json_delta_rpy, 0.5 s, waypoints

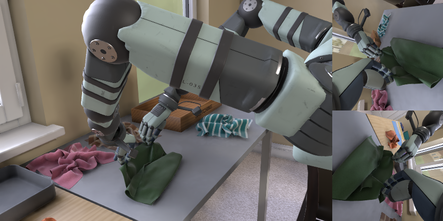R 569 -34 817, 31 1 -95, 12 99 5, 0, tips 13 37 102, 17 48 105, 4 47 104, -11 44 102. L 552 117 820, 29 0 -96, -17 98 -6, 0, tips 12 -40 102, 18 -49 106, 3 -45 104, -11 -42 102. Base. Camera 13 657 1223, 55 -77 -33, -82 -57 -4

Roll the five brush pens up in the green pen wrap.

{"right": {"position": {"x": -2.3, "y": -0.1, "z": 6.9}, "thumb": {"thumb_x": 2.3, "thumb_y": 14.5, "thumb_z": -6.8}, "index": {"index_x": 0.8, "index_y": -11.3, "index_z": -4.5}, "middle": {"middle_x": 0.1, "middle_y": -4.2, "middle_z": -1.9}, "ring": {"ring_x": 0.0, "ring_y": -0.1, "ring_z": 0.0}}, "left": {"position": {"x": -1.5, "y": -0.6, "z": 5.0}, "thumb": {"thumb_x": 2.0, "thumb_y": -3.7, "thumb_z": -1.2}, "index": {"index_x": -0.7, "index_y": 7.7, "index_z": -3.0}, "middle": {"middle_x": 0.5, "middle_y": 0.6, "middle_z": -0.3}, "ring": {"ring_x": 0.0, "ring_y": 0.1, "ring_z": 0.0}}}
